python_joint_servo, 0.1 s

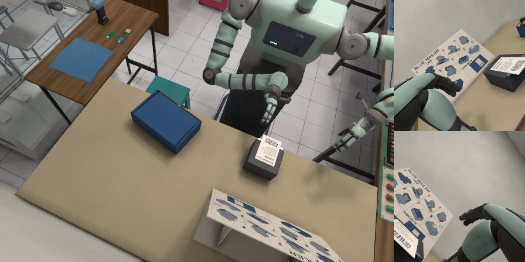R joints 51 13 -64 118 -12 -117 105, 474 38 133, 85 -3 -53, 53 -1 85, 81, tips 12 -11 103, 18 89 104, 3 89 105. L joints 47 114 -40 131 89 -27 49, 457 302 172, 20 -24 -95, -93 25 -26, 75, tips 13 5 105, 18 -83 105, 3 -83 105. Torso joints 206. Base. Camera 1027 -78 905, -46 -11 -88, -39 91 9
right.servo_j([0.890, 0.228, -1.124, 2.055, -0.210, -2.048, 1.840])
right.gripper.move(0.081)
right.move_thumb(0.012, -0.011, 0.103)
right.move_index(0.018, 0.089, 0.104)
right.move_middle(0.003, 0.089, 0.105)
left.servo_j([0.825, 1.991, -0.706, 2.288, 1.547, -0.479, 0.852])
left.gripper.move(0.075)
left.move_thumb(0.013, 0.005, 0.105)
left.move_index(0.018, -0.083, 0.105)
left.move_middle(0.003, -0.083, 0.105)
torso.move(0.206)
base.move(0.000, 0.000, 0.000)

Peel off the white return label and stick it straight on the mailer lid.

right.servo_j([0.888, 0.241, -1.119, 2.059, -0.206, -2.039, 1.844])
left.servo_j([0.831, 1.966, -0.694, 2.284, 1.538, -0.515, 0.876])
left.move_thumb(0.013, 0.005, 0.104)
left.move_middle(0.004, -0.082, 0.105)
base.move(-0.010, 0.013, 0.009)
